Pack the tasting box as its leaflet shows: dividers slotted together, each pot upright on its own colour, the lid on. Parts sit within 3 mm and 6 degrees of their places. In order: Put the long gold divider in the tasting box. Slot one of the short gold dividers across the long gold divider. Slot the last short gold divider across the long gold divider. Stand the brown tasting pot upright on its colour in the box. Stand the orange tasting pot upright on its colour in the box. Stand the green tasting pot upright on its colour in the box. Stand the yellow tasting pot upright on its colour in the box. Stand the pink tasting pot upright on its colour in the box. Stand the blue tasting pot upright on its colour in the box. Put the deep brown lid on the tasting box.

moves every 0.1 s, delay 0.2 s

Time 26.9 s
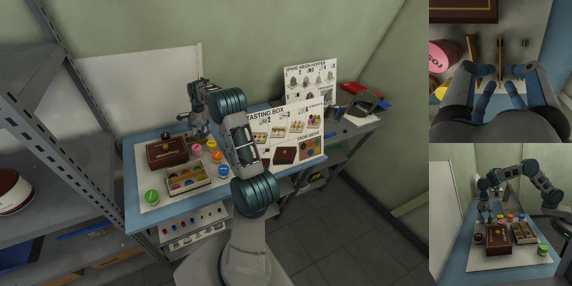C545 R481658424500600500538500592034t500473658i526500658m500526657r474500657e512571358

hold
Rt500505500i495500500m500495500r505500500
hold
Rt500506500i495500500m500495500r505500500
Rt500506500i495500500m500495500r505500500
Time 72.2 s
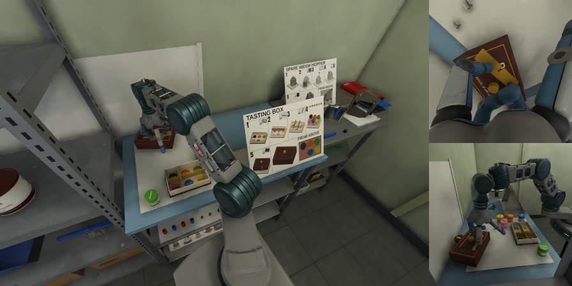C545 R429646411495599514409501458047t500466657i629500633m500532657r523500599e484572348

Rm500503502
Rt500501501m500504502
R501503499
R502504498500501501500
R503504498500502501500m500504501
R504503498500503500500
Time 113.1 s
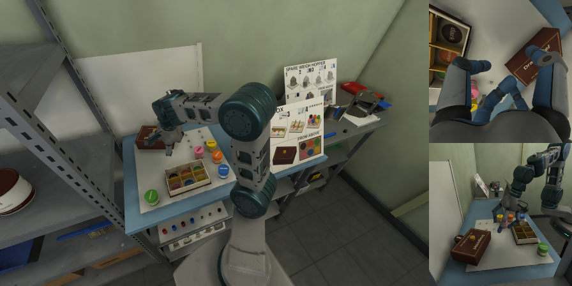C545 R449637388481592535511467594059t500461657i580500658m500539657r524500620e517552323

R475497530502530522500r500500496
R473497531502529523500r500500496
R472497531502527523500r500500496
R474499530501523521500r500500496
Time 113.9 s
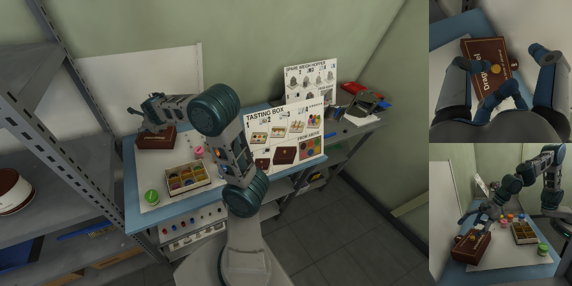C545 R427635414468575558585496553059t500461657i583500658m500539657r524500611e500558332

Rr500500495
Rr500500496
Rr500500496
R501502499r500500496
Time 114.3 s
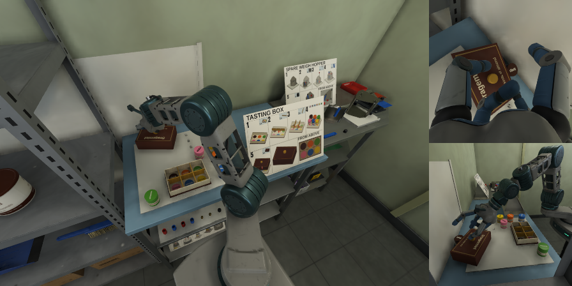C545 R425636416467573560588500548059t500461657i583500658m500539657r524500605e498559333

R502507499r500500496
R503512498r499500496
R502517498
R501519498
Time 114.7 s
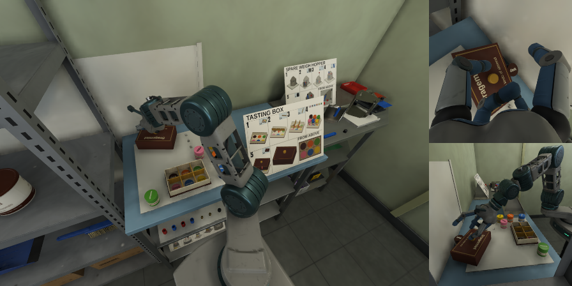C545 R425638416467573560587500548059t500461657i583500658m500539657r524500601e497559334

R501517499
R502513499
R502507499
hold
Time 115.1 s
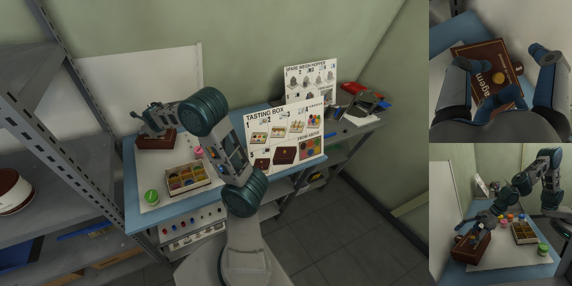C545 R425645416467573560587500549059t500461657i583500658m500539657r523500598e495561336

hold
hold
Rt500506503m500495501
hold
Rt500508502m500495501
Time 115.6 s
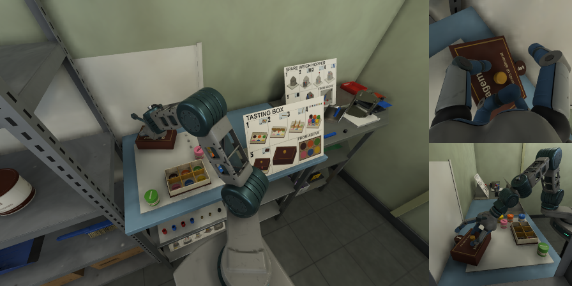C545 R425646416467573560587500549057t500462658i583500658m500538658r523500598e495561336

Rt500512499m500495501
Rt500513498m500495501
Rt500512498m500495501
Rt500507498m500495500
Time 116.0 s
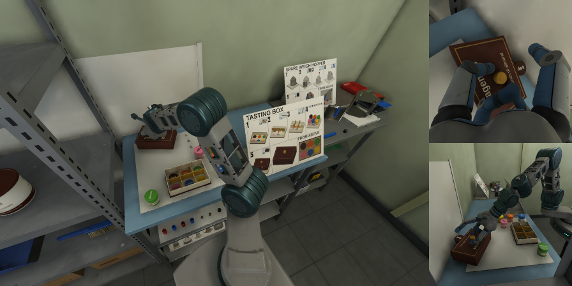C545 R425646416467573560587500549038t500475659i583500658m500532659r523500598e495561336

Rt500504499m500494500
Rt500502499m500493499
Rm500493499
Rm500492499
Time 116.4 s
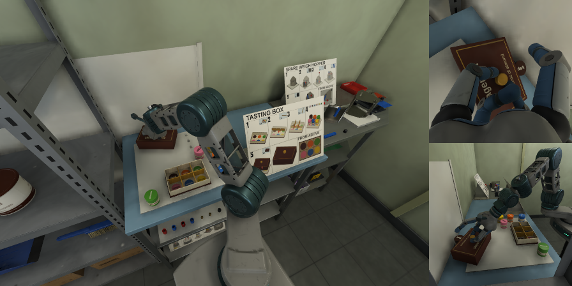C545 R425646416467573560587500549024t500482658i583500658m500526659r523500598e495561336

Rm500492498
Rm500491498
Rm500490496
Rt500503499m500488495
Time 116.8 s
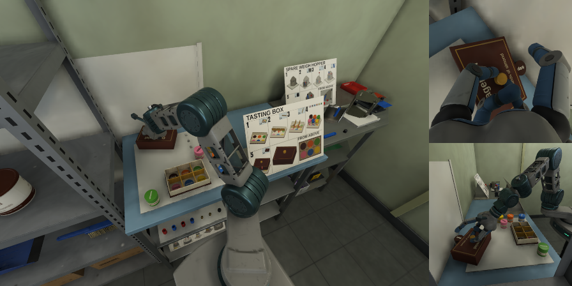C545 R425646416467573560587500549022t500481658i583500658m500521659r523500598e495561336

Rt500504498
Rt500506498
hold
R501497499
R502493498e500505504
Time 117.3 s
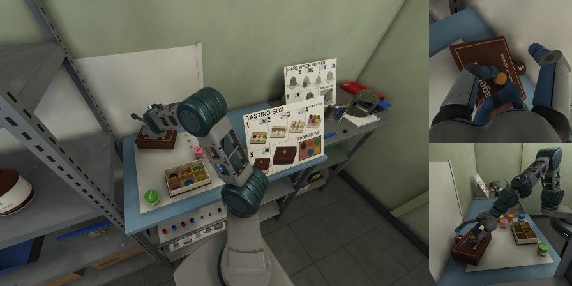C545 R425646416467573560587500549021t500481658i583500658m500520659r523500598e495561336

R505491492500499500500
R508492485500498500500
R510495479500493500500
R512498476500487500500
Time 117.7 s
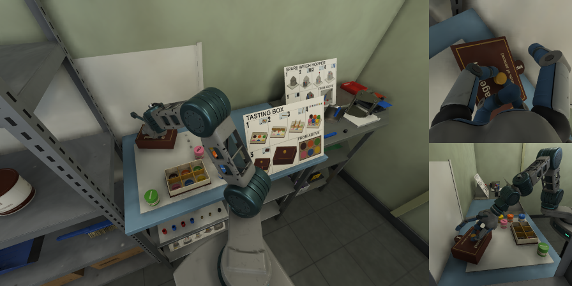C545 R427643413466573559587500550021t500480658i583500658m500520659r523500598e499560334

R515500477500484501500
R514500478500483501500
R511501480500484500500
R510502481499486500500
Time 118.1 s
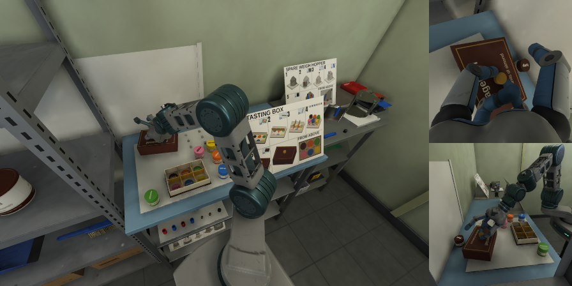C545 R431643404454573551574500567021t500480659i583500658m500520659r523500598e510556330

R507505487499490500500
R505507493500495500500
R502508496500498500500
R501506498
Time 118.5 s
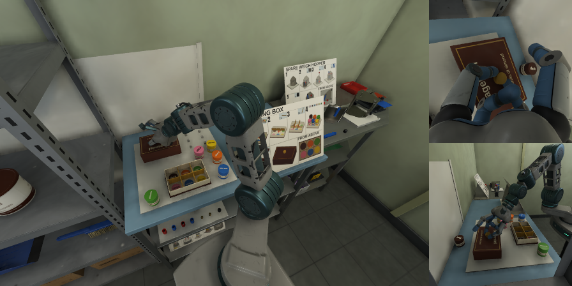C545 R434645398447573543563500577021t500480659i583500658m500520659r523500598e516556330

hold
R501501499499500500500
hold
hold
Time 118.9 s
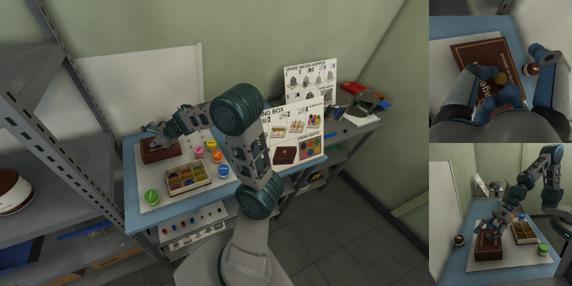C545 R434646398447573543563500578021t500480658i583500658m500520659r523500598e515556331

Rt500491500m500505500
Rt500493498
Rt500493498
R501501499t500493498m500505500
Rt500489500m500505499
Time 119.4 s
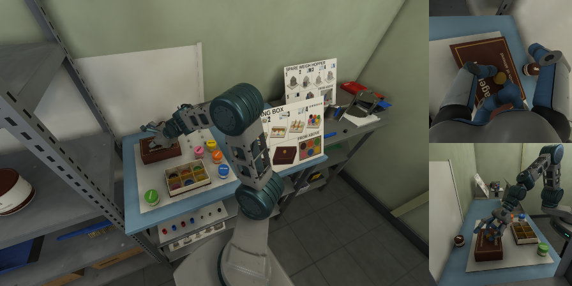C545 R434646398447573542563500578030t500474657i583500658m500523659r523500598e515556331

Rt500489501m500505499
Rm500505499
Rm500505499
Rm500506499
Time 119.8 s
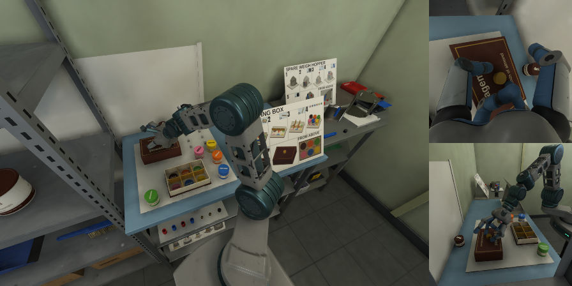C545 R434646398447573542563500578047t500463657i583500658m500529658r523500598e515556331

Rm500507500
Rm500506500
hold
R501499499
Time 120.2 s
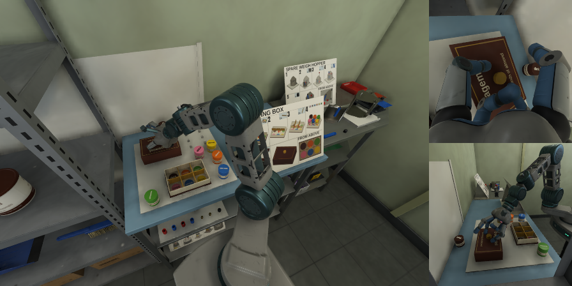C545 R434646398447573542563500578055t500461657i583500658m500536657r523500598e515556331

R501493499m500501500
R501486499
R501481499
R501481499
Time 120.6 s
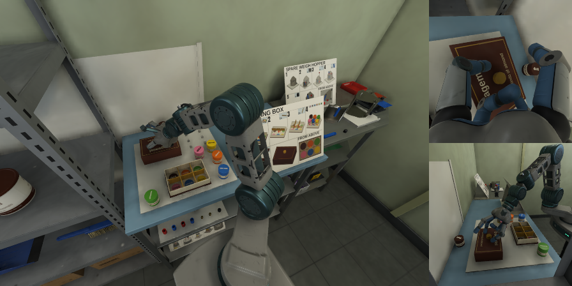C545 R434645398447573542563500578058t500461657i583500658m500538657r523500598e516555330

R501488499
hold
R501500499
hold
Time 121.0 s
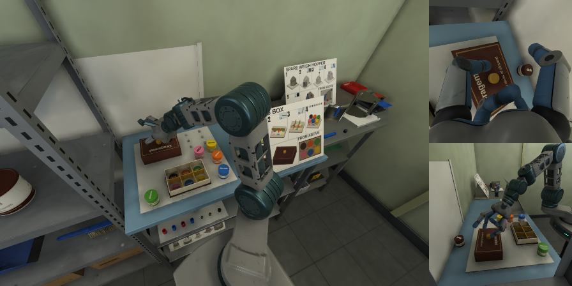C545 R434638398447573542563500578058t500461657i583500658m500538657r523500598e518554328

Ri496500500
Ri487500502
hold
Ri487500502
Ri487500501
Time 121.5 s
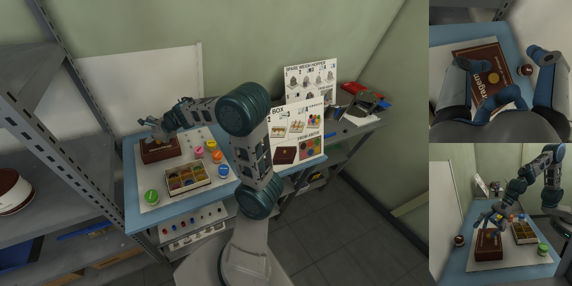C545 R434638398447573542563500578058t500461657i574500659m500538657r523500598e518554328

Ri487500501
Ri487500500
Ri487500500
Ri488500499
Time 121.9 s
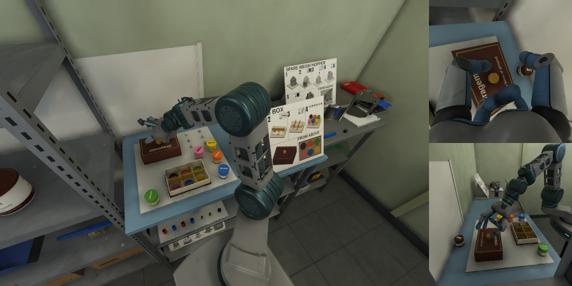C545 R434638398447573542563500578058t500461657i559500660m500538657r523500598e518554328

Ri488500499
Ri488500498
Ri488500498
Ri488500497
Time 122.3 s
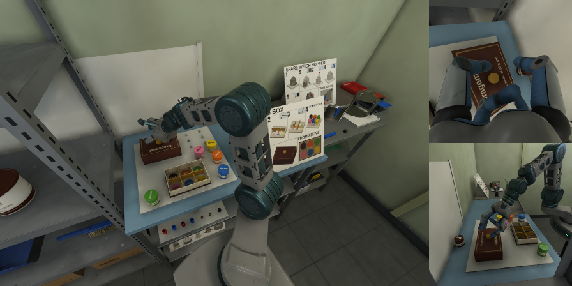C545 R434638398447573542563500578058t500461657i545500659m500538657r523500598e518554328

R501500500i488500497
R500501508500502500500i488500497
R498502519499504499500i489500496
R495503528498507498500i489500496
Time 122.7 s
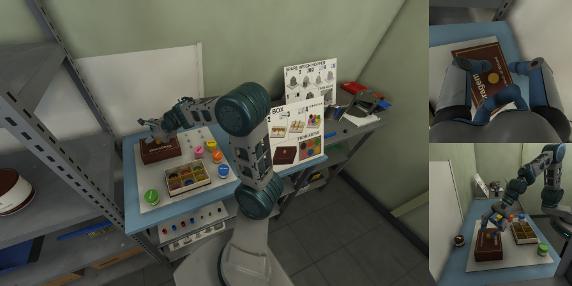C545 R434638400447573543564500577058t500461657i531500656m500538657r523500598e517554329

R494503534498509498500i489500495
R494503540498512497500i489500495
R494503544497514497500i489500495
R493504544496515497500i490500494
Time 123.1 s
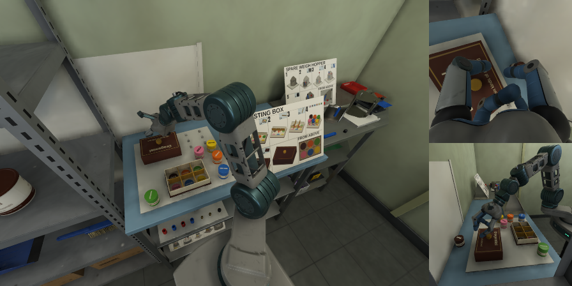C545 R431639415456577547573501568058t500461657i518500651m500538657r523500598e508558336

R493505543497514497500i490500494
R494506538498511498500i490500493
R495507531499509498500i491500493
R498508521499506499500i491500493
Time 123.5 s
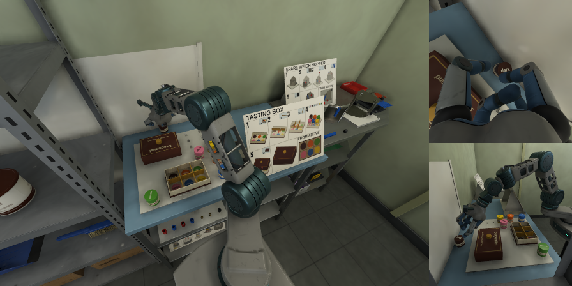C545 R428642433469581549585501553058t500461657i507500644m500538657r523500598e495566347

R499509512500503500500i491500493
R501506505i492500492
Ri492500492
Ri492500492
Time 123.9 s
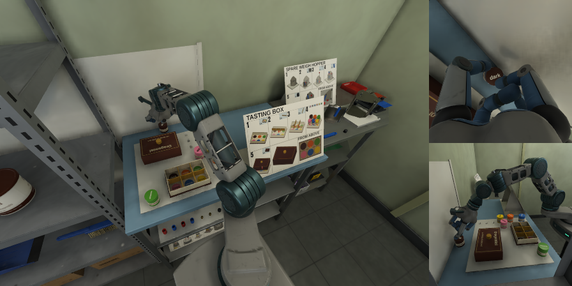C545 R427645440473582550588500548058t500461657i496500636m500538657r523500598e490571351

R501500498i493500491
Ri493500491
Ri493500491
Ri494500491
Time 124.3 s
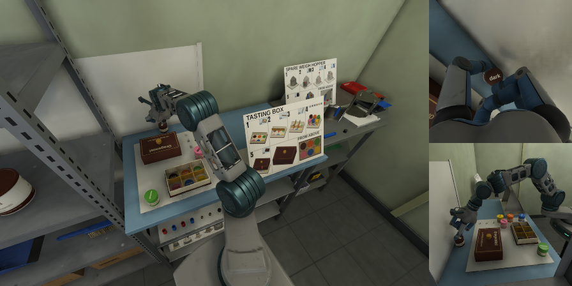C545 R427645440473582550588500548058t500461657i488500627m500538657r523500597e490571351

Ri494500491
Ri494500491
R501501499i494500491
R502506499
R502512499i494500491
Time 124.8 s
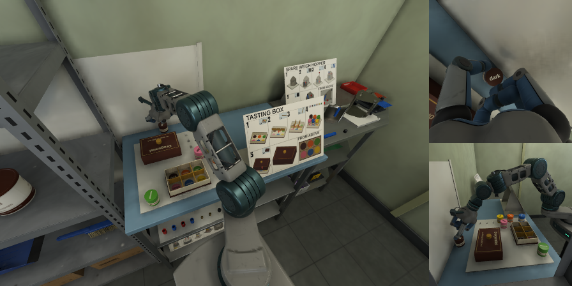C545 R427645440473582551588500548058t500461657i485500623m500538657r523500595e490571351

R502517498
R501519498e494516510
R501517498r501500503e494517511
R502514499
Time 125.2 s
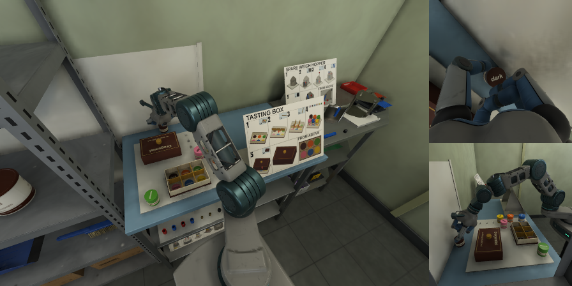C545 R427651440473582550588500548058t500461657i485500623m500538657r523500595e490573352

R502508499
hold
hold
hold
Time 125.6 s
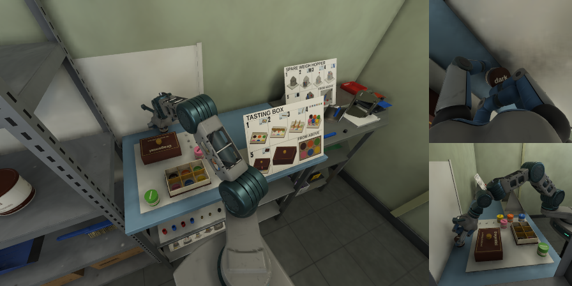C545 R427655440472582551588500548058t500461657i485500623m500538657r523500595e489575353

hold
Rt500508500m500495501
hold
Rt500507500m500494501
Rm500493500
Rm500492499
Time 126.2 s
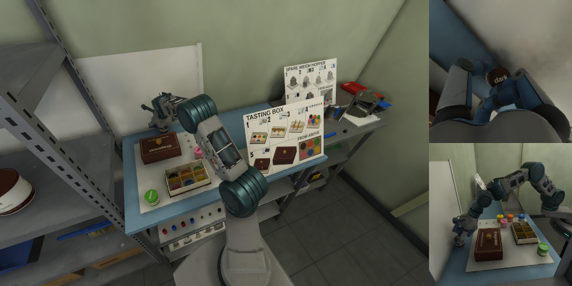C545 R427655440472582551588500548048t500468657i485500623m500535658r523500595e490575353

Rt500502500m500490498
Rt500504499m500489496
Rt500506499m500488496
Rt500508498
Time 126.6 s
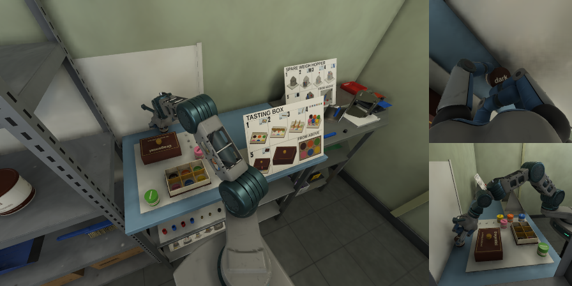C545 R427655440472582551588500548045t500467658i485500623m500531659r523500595e490575353

Rt500510497
Rt500511496
hold
R501499498
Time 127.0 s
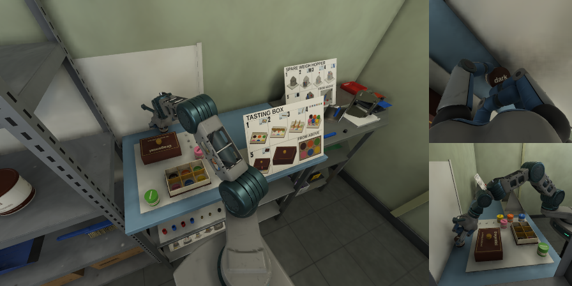C545 R427655440472582551588500548043t500468658i485500623m500531659r523500595e490575353

R501493498
R501485498
R502475497
R503467494500499500500
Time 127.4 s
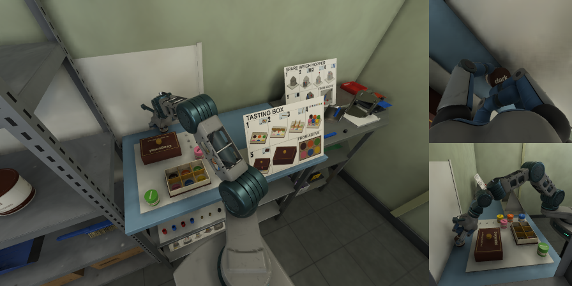C545 R427653440473582550588500548043t500470658i485500623m500532659r523500595e490574352

R506462486499497499500
R509460478499494499500
R512465467499492499500
R515474459499491500500
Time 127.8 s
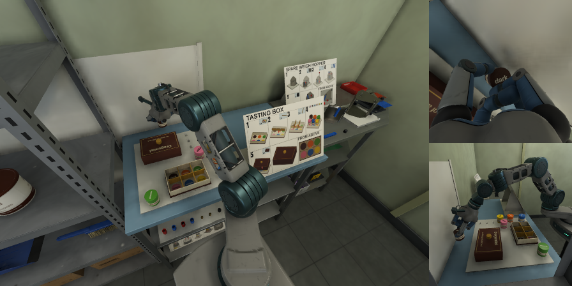C545 R428639436472582549586500550043t500470658i485500623m500532659r523500595e495567347

R517486453499489500500
R518494450499488499500
R519499449499488499500
R518500448498488499500
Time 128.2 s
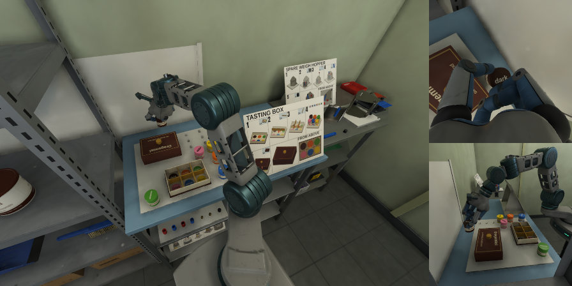C545 R435629419465583544578500562043t500470658i485500623m500532659r523500595e509557335

R518501449498488500500
R519501449499487500500
R519501448499487500500
R518500448499487500500
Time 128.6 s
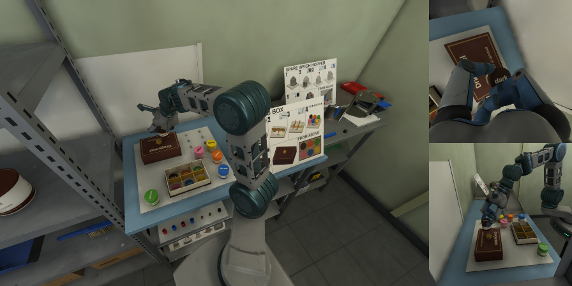C545 R442629398459583537566500575043t500470658i485500623m500532659r523500595e523552324

R518501449500488501500
R518503449500489501500
R517507450500490501500
R515512454500491500500
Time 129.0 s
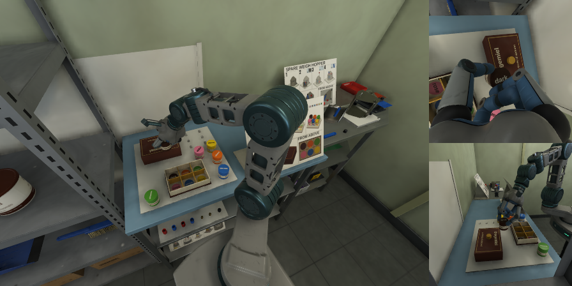C545 R450629377452583530552500586043t500470658i485500623m500532659r523500595e538550312

R513519465499492500500
R509523476499494500500
R505522487
R502518493500498500500e487498513
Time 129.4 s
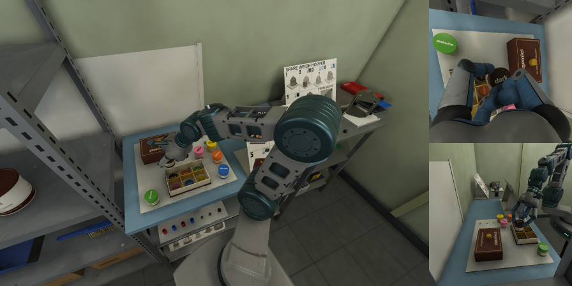C545 R455635361448582524541500591043t500470658i485500623m500532659r523500595e545551308

R501510497
hold
R501501499
hold
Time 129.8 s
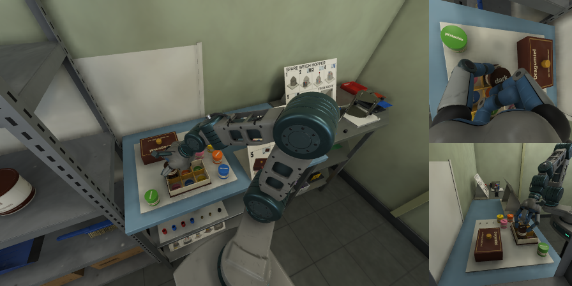C545 R456641358447582522539500592043t500470658i485500623m500532659r523500595e544550310

hold
R500503499
R499507499
R500513498
